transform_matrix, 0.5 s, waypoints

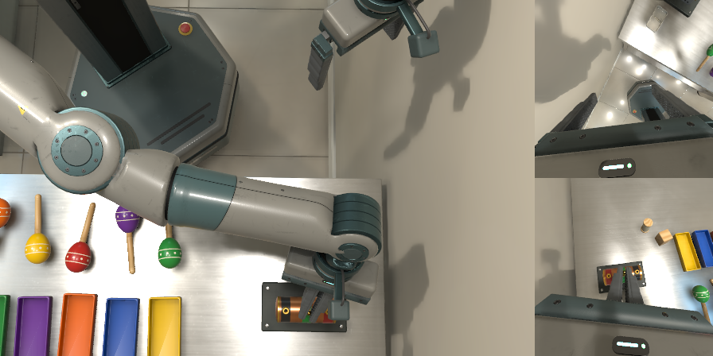R 824 -7 120, 31 -39 -86, -78 -62 0, 7. L 544 260 280, 0 0 -100, 0 -100 0, 128. Camera 717 -18 963, -14 10 -99, 57 82 0
right matrix: 0.537 -0.784 0.312 0.824 -0.677 -0.621 -0.395 -0.007 0.503 0.001 -0.864 0.120; gripper: 0.007
left matrix: 1.000 0.000 0.000 0.544 0.000 -1.000 -0.002 0.260 0.000 0.002 -1.000 0.280; gripper: 0.128

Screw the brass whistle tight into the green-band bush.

right matrix: 0.533 -0.788 0.309 0.825 -0.681 -0.616 -0.395 -0.007 0.501 0.000 -0.865 0.118; gripper: 0.022
left matrix: 1.000 0.000 0.000 0.544 0.000 -1.000 -0.001 0.260 0.000 0.001 -1.000 0.280
